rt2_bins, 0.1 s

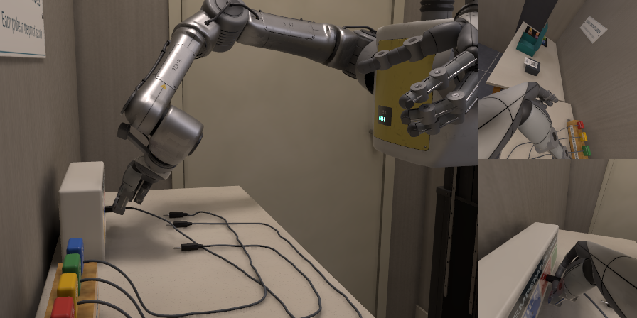R 703 -62 912, 51 -3 -86, -6 -100 0, 0, tips 18 39 121, 19 61 122, 7 49 68, -11 47 60. L 410 452 1185, 91 -19 -36, -4 -93 38, 104, tips 9 10 133, 25 -112 135, 7 -113 135, -11 -113 131. Camera 715 985 1206, -24 -95 -18, -97 24 0

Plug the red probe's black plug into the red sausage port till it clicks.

0 129 127 128 128 128 128 255 128 128 128 128 128 128 128 128 128 128 128 128 128 128 128 128 128 128 0 128 128 128 128 128 128 128 128 128 128 128 128
